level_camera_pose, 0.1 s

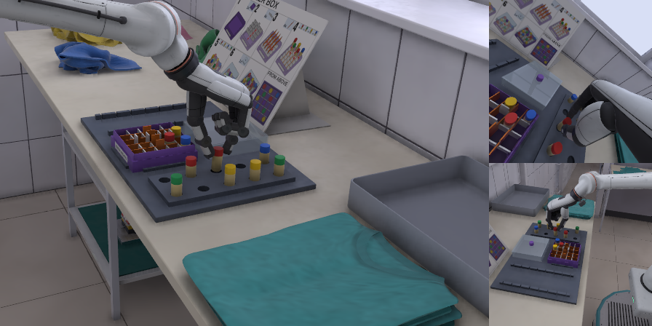R -25 525 1154, 3 100 2, 88 -4 47, 4, tips 22 49 176, 22 88 178, 9 62 100, -14 57 90, -30 56 81. Base. Camera 1460, 2 43 90, 100 -5 0
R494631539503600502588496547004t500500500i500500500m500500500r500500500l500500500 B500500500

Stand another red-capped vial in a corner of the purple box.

R494622539503600502588496547000t500505499i500496499m500500497r499501498l500501498
